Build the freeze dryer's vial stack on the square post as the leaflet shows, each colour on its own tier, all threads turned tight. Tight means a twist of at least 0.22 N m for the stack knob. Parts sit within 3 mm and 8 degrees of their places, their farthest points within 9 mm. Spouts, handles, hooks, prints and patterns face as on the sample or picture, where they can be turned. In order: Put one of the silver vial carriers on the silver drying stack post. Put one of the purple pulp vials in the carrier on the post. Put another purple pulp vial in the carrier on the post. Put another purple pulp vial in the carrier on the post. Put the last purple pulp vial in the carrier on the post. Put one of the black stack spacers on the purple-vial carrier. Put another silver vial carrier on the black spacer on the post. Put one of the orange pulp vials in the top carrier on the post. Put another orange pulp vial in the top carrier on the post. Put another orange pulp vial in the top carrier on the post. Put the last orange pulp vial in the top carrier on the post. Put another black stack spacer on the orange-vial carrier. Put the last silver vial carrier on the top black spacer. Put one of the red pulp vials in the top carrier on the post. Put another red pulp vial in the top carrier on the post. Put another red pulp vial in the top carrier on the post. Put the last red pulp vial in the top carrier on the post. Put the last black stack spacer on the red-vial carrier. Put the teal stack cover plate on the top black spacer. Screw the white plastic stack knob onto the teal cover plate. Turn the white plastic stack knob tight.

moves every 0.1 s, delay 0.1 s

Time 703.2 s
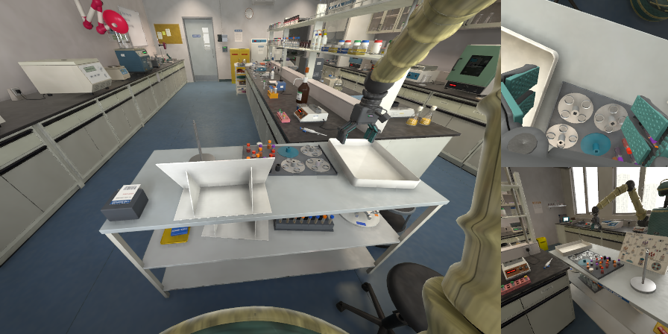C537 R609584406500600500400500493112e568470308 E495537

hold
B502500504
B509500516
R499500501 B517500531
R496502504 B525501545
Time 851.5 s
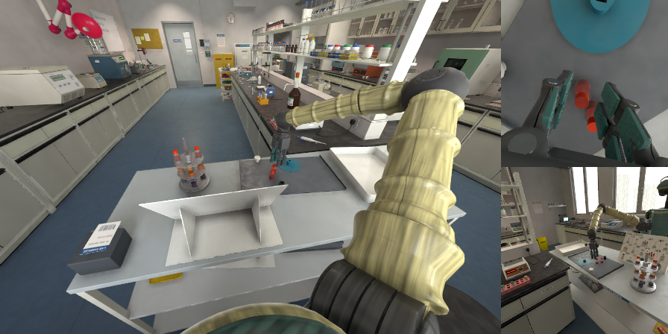C536 R536629442494600496553500415041e609524358 E463536

hold
hold
hold
R499499498
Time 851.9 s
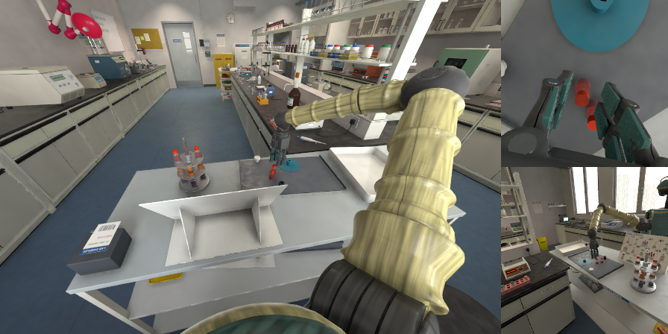C536 R536629442494600496553500416041e608523358 E463536

R499500499
hold
hold
hold
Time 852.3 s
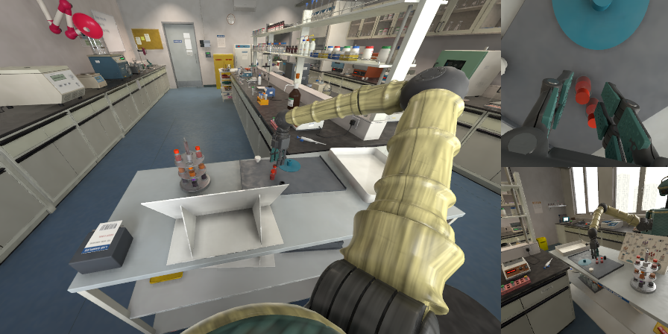C536 R537629443494600496553500415041e610524359 E463536

hold
R499505498
R499514498
R499522499
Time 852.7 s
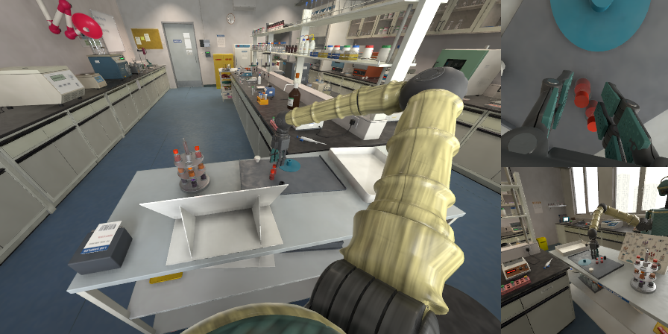C536 R536631442494600496553500415041e609524359 E463536

R499524500
R500518500e500510505
R501510500
R500503499
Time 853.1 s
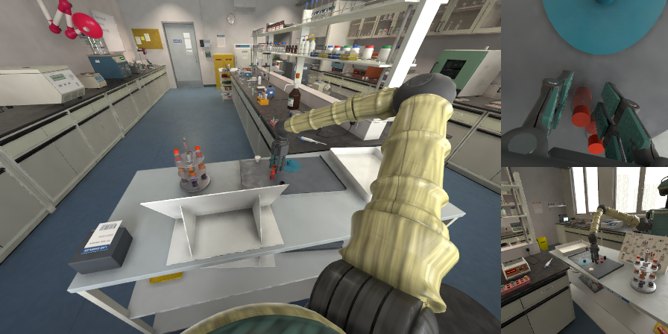C536 R537639443494600496553500415041e608527362 E463536

hold
hold
R499498499500500500471
hold
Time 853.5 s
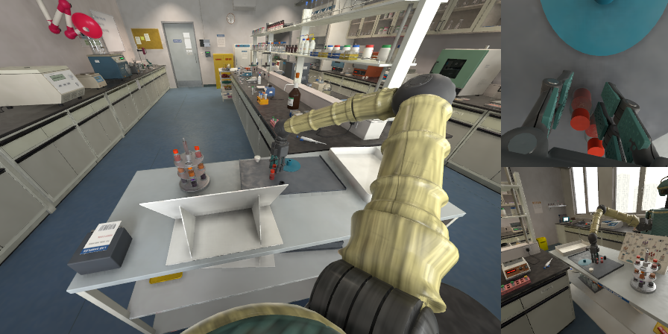C536 R536640442494600496553500416041e608528362 E463536

hold
hold
R500499500
R499493500
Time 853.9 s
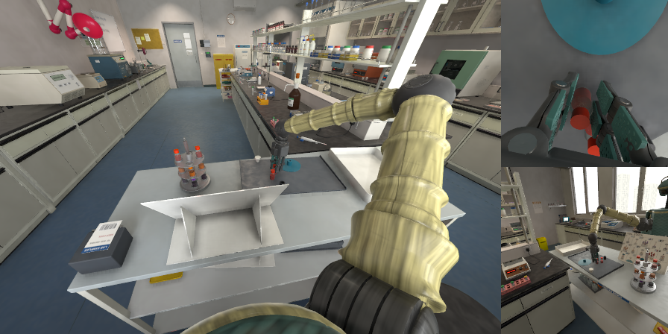C536 R537640443494600496553500415028e609528362 E463536

R494484499
R482474498501498500500
R468468497501497500500
R458466496500495499500
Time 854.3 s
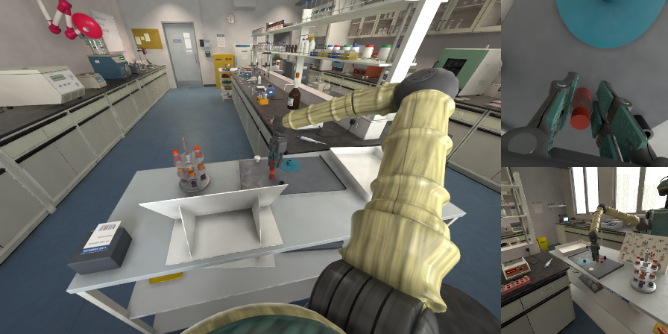C536 R531632442494600497555501416028e606525361 E463536

R454467495500493499500e474485508
R451468495500492500500
R452470496500491501500
R453471498500491501500
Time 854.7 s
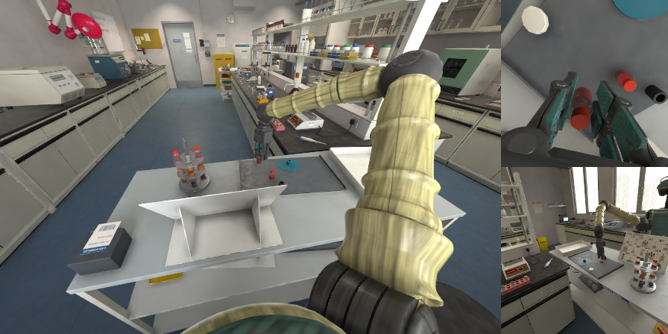C536 R511618441495600496564500423028e594516364 E463536

R455473499500492501500
R456473499499492501500
R454473498499491501500e468491506
R451471496500491500500e467491505
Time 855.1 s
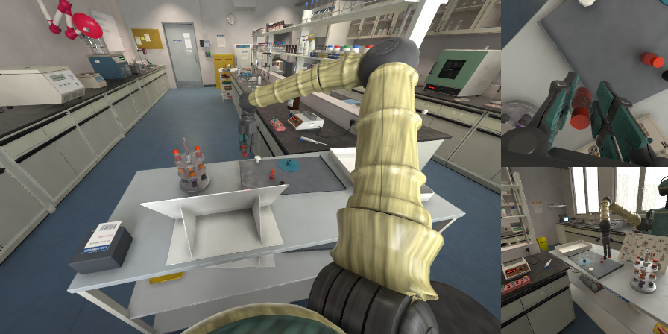C536 R492606441495600495573500432028e580510367 E463536

R451471495501492500500e466490504
R453472496501492500500
R454473498500492500500
R453473497500491500500
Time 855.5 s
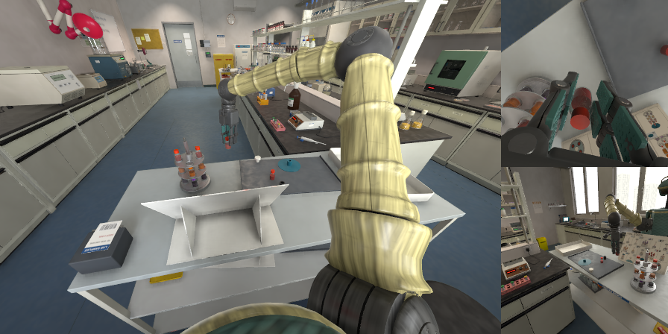C536 R471594440497600495581500442028e565505369 E463536

R451472497500491501500
R451473496500492501500
R451476497500492500500
R449483497500491500500e457503503
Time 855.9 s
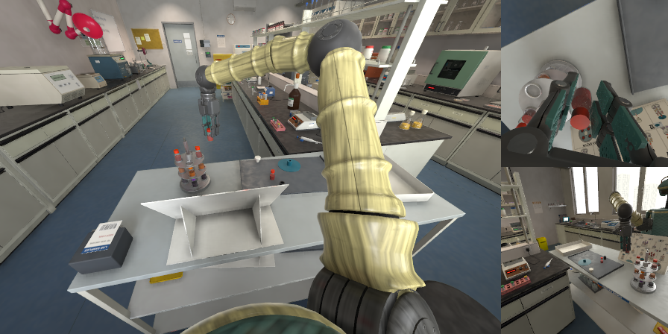C536 R450582439497600494588500453028e547502370 E463536

R447491497500491501500e457507504
R452505497501492501500e460510504
R460519498501493500500e465514505
R472534499500494500500
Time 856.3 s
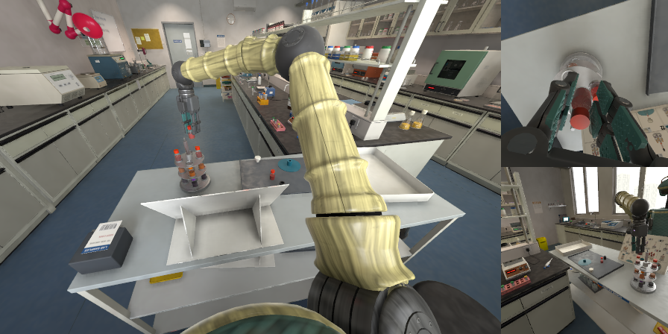C536 R429581438498600494593500464028e528505372 E463536

R483541499500496501500
R493535499500498501500
R498522499
R500509499
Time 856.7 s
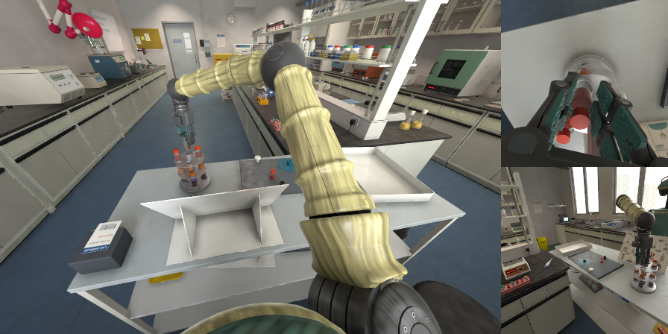C536 R422596438498600493595500470028e520512375 E463536

R500502499
hold
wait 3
R501499500
hold
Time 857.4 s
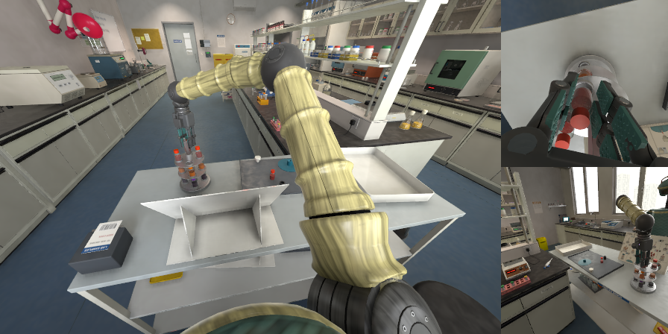C536 R422597438498600493595500469028e520513375 E463536

hold
hold
R500503499
R500506498
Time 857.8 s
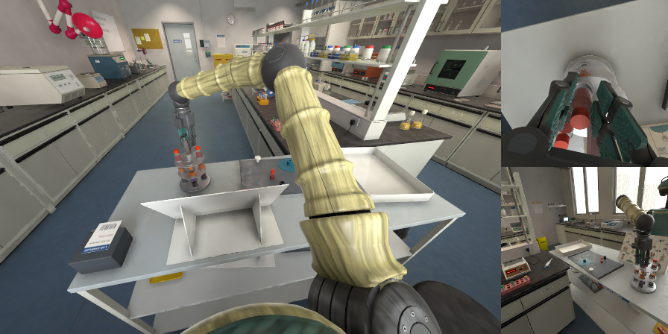C536 R422597438498600493595500469028e520513375 E463536

R500508499
R499509500
R499507500
R500504499500500500513
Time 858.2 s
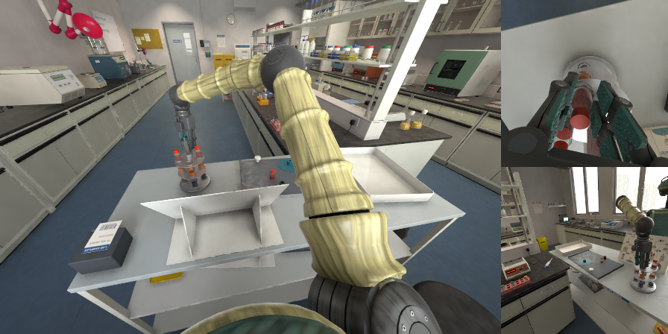C536 R422601438498600493595500469028e520514376 E463536

hold
hold
hold
R499499500
R500493500
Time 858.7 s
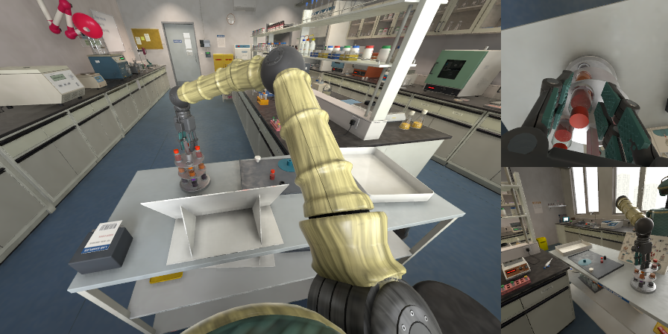C536 R422602438498600493595500469041e520514376 E463536

R501483499
R504468499
R509458498501500500500e512485493
R520459497502500499500
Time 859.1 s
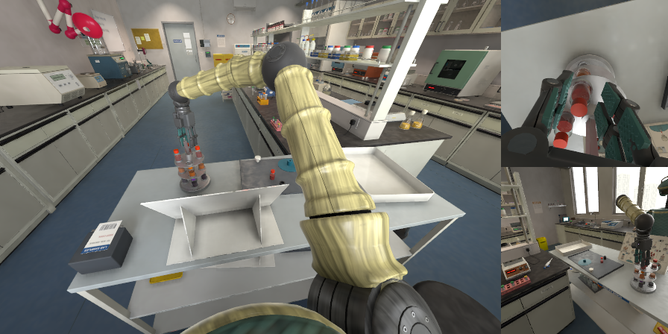C536 R423594438498600493595500469042e521511374 E463536

R532468496
R543483495501500499500
R549498494501500499500
R551510494502500499500
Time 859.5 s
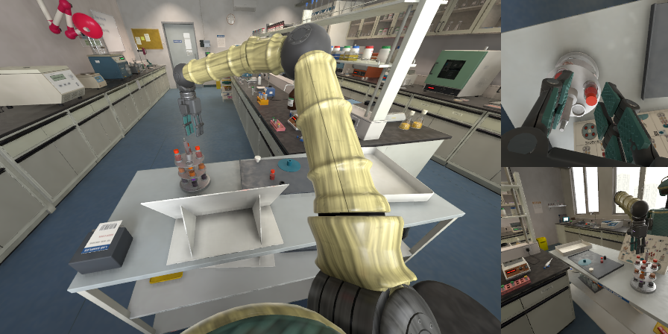C536 R436581436499600496595500469042e534503371 E463536

R550517494
R549521494501500499500e547504498
R548524495502500499500
R547525495
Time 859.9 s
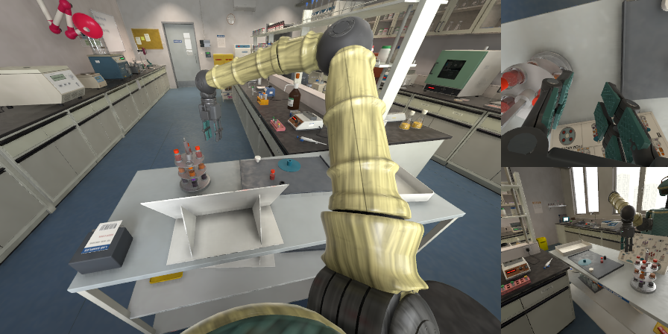C536 R458588433499600498595500469042e555502369 E463536

R547525494501500499500
R547525494502500499500
R547524494502500499500e542511494
R547525494501500499500e542514494
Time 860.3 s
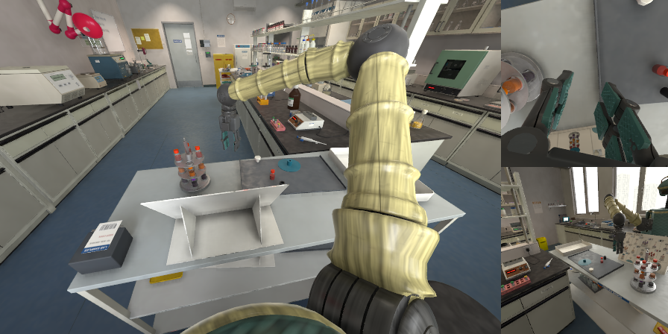C536 R479599431500600502595501469041e574505366 E463536

R546525495501500499500e540515492
R546525495502500499500e539515491
R547525494502500499500e540517490
R547525494502500499500e539518489
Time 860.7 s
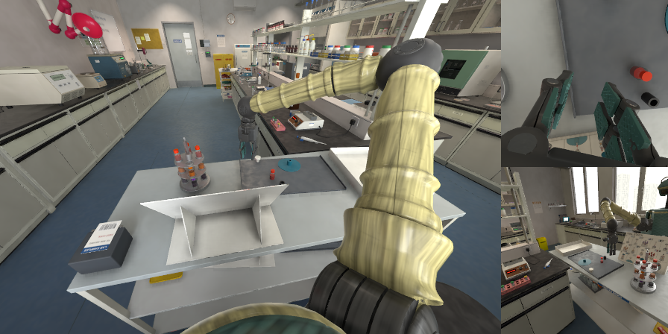C536 R499610428500600504595501470041e593512362 E463536

R546526494502500498500e537520488
R543526495
R539524495
R528519496
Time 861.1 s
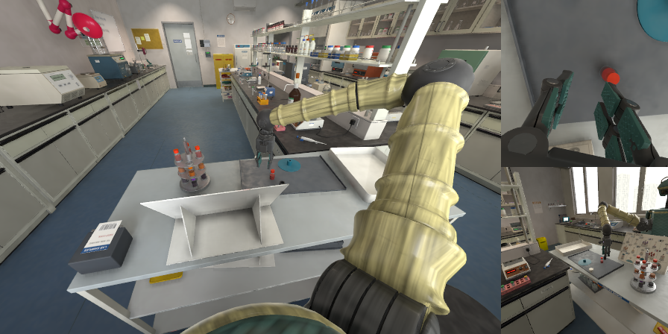C536 R519622426501600506595501470042e610521357 E463536

R517513497
R507506499501500499500
hold
hold
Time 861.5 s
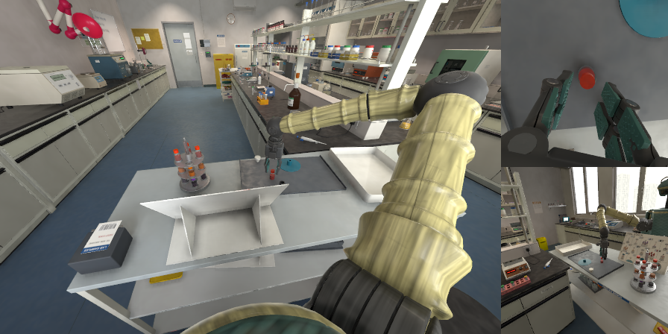C536 R528629425502600507595500470042e616525354 E463536

hold
hold
R500507500e501506503
R499515500
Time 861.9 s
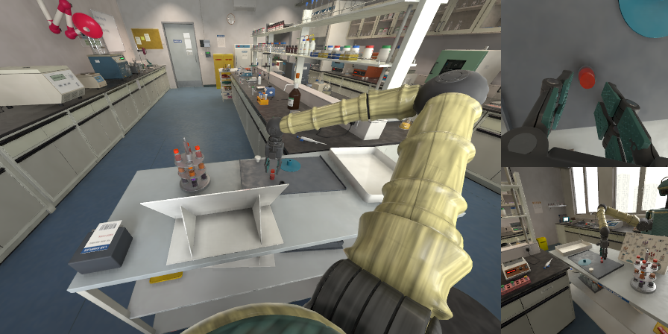C536 R528628425502600507595500470041e616525355 E463536

R499522500
R500524500
R500517499
R500509499
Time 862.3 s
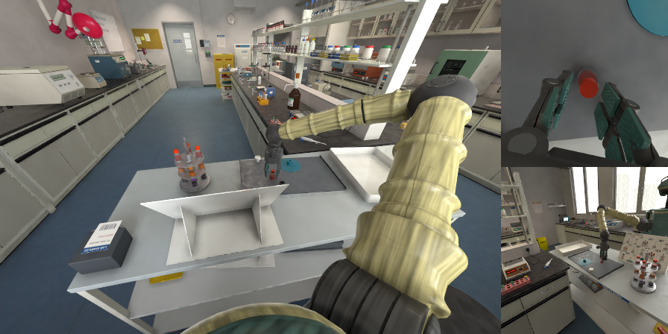C536 R528637425502600507595500470041e615528357 E463536

R499503499e502505501
Re502504501
hold
R500499499500500500471
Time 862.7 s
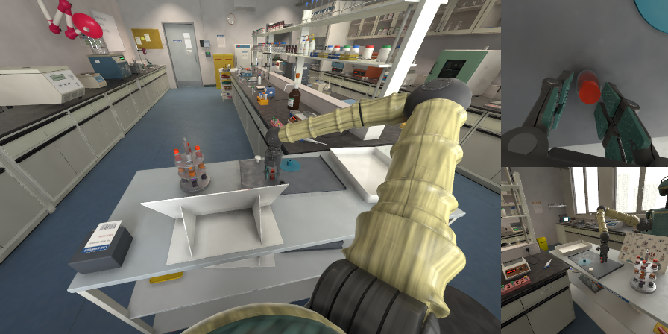C536 R528640425502600507595500470042e615530358 E463536

hold
hold
R499499500
R499498500
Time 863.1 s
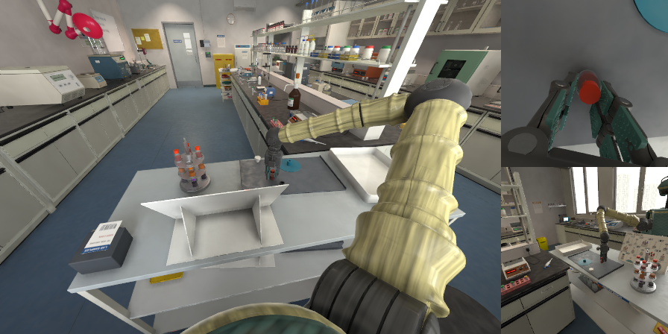C536 R528640425502600507595500470028e615530358 E463536

R498492499
R495486498
R484479496
R471474494e481482504
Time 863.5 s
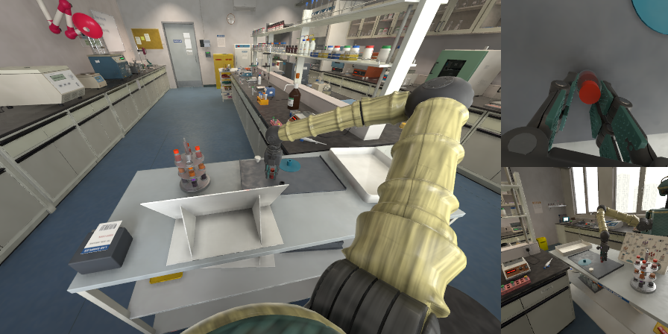C536 R527637425502600507595500470028e614528358 E463536

R460472493e473479507
R455473491e468477508
R453474490e465476508
R453476491e465479508
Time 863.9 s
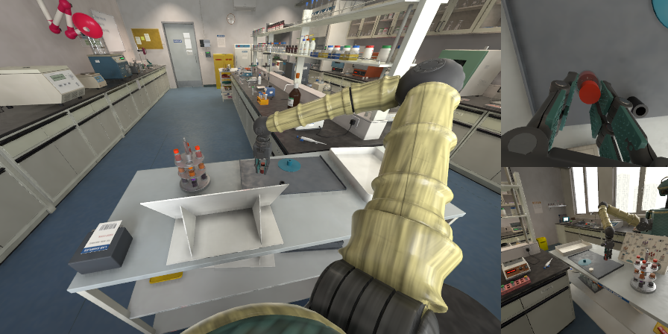C536 R512625422503600507595499470028e603518360 E463536

R453477491e464480507
R452477491e463481506
R452477491
R452477491
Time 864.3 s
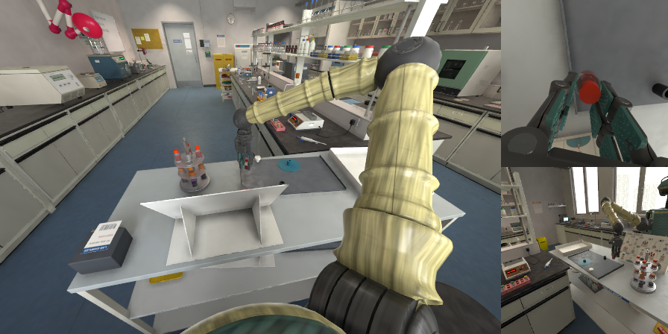C536 R491615418503600507595500470028e587509364 E463536

R453478491
R453478491e463487503
R453479491e463489502
R452479491e462489501
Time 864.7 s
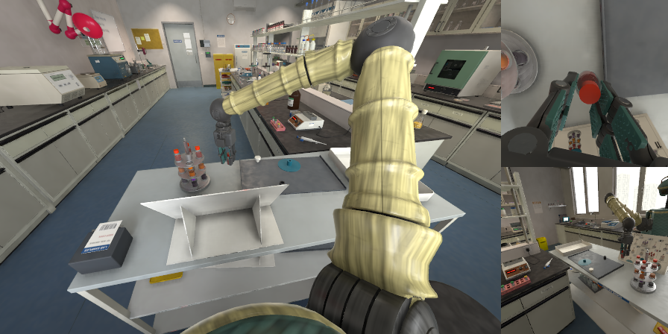C536 R470606415503600507595500470028e569501365 E463536

R452480491
R451480490
R451483490
R451486491
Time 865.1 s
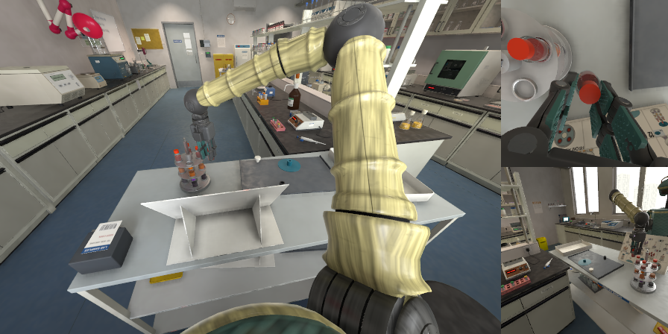C536 R449597411503600507595500470028e551496365 E463536

R455494492e462501501
R462501493
R477509496
R489511498
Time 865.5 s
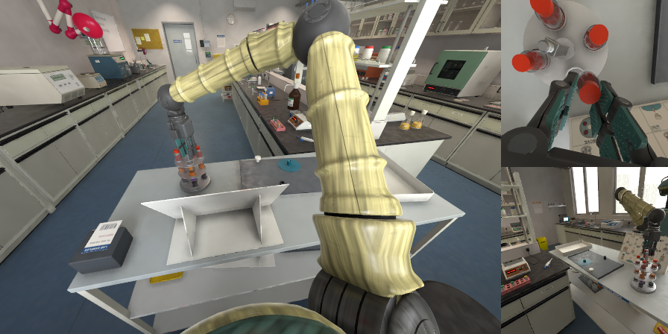C536 R430594408503600507595500470028e534495365 E463536

R497508499
hold
hold
hold
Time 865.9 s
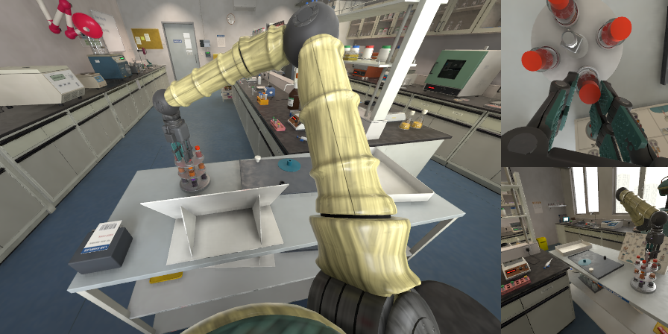C536 R427597407502600507595500470028e531497365 E463536

R500503500
R500507499
R500509499
R500509500
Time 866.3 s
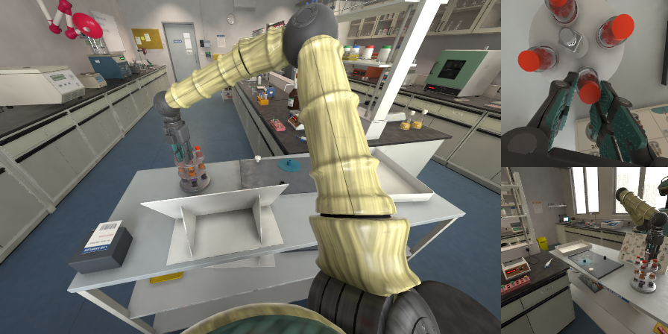C536 R427599407502600507595500470028e531497366 E463536

R499507500
R499504499500500500513
R500501499
hold
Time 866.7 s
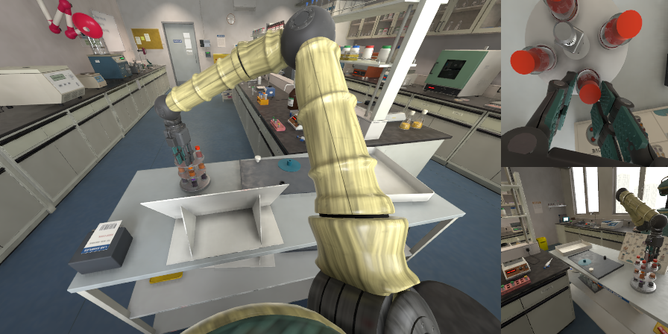C536 R427602407502600507595500470040e530498366 E463536

hold
R500499500
R500493500
R500484499
R503471499502501500500
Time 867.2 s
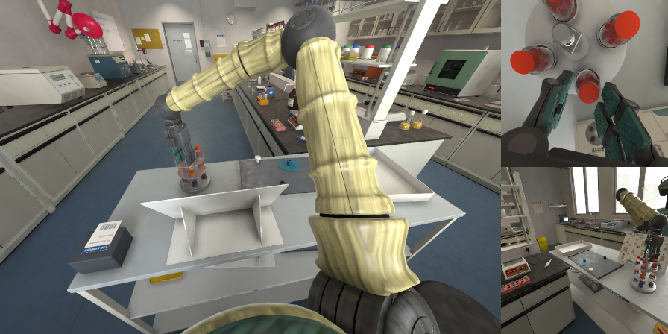C536 R427601407502600507595500470041e530497366 E463536

R508460500503501499500e513484488
R518459500504502498500
R529467501506502498500
R540481502507503497500
